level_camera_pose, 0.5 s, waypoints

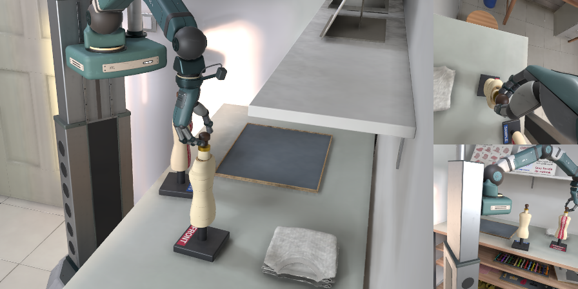R -17 528 1198, 49 80 35, -65 60 -46, 22, tips 15 28 124, 24 64 126, 6 66 126. Base. Camera 861, 1 42 91, 100 -3 0
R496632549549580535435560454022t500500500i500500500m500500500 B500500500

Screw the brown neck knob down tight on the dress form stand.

R495632550552580469431560540007t500506498i499495499m500496499
